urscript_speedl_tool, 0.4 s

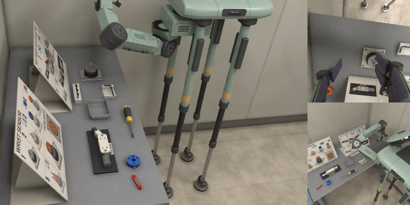R -166 835 1765, 0 100 1, 38 0 -93, 66. Base. Camera 1075, 7 59 81, 99 -11 0

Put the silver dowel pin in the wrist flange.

speedl(in_tool([-0.149, 0.140, 0.083, 0.02, 0.01, -0.27]), a=5)
rq_move(219)
set_base([0.000, 0.000, 0.000])
